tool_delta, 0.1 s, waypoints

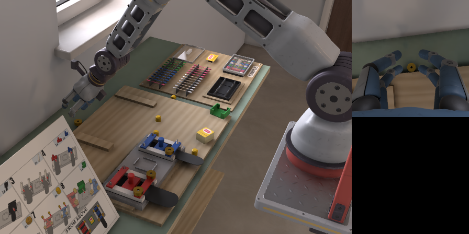R -264 828 1260, -50 82 26, 49 3 87, 33, tips 18 -25 146, 18 25 147, -18 25 146, -18 -25 147. Camera 899, 4 56 83, 100 -6 0

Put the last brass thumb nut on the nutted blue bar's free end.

R500500506500501499499t500500500i500500500m500500501r500500500
